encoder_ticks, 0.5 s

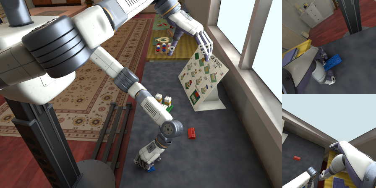R joints 109 3 -84 71 -109 88 -113, 620 76 491, 0 0 -100, 100 0 0, 96, tips 15 -12 123, 21 106 124, 4 106 125, -13 107 122, -28 104 102. L joints 50 -2 -60 38 77 -88 -113, 496 -25 -4, 0 0 -100, 80 60 0, 26, tips 16 -18 106, 16 -76 107, 6 -43 74, -10 -41 67, -22 -39 60. Torso joints 760. Base. Camera 663 -511 734, -28 77 -57, 95 31 -6
3285,2086,1091,2854,811,3054,760,96,15,-12,123,21,106,124,4,106,125,-13,107,122,-28,104,102,2613,2021,1364,2481,2928,1044,764,26,16,-18,106,16,-76,107,6,-43,74,-10,-41,67,-22,-39,60,760,0,0,2048

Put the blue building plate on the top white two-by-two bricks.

3285,2086,1091,2853,811,3054,759,96,15,-12,123,21,106,124,4,106,125,-13,107,122,-28,104,102,2613,2020,1365,2476,2927,1046,760,18,17,-23,106,17,-68,108,6,-43,75,-10,-41,67,-21,-39,59,760,0,0,2048
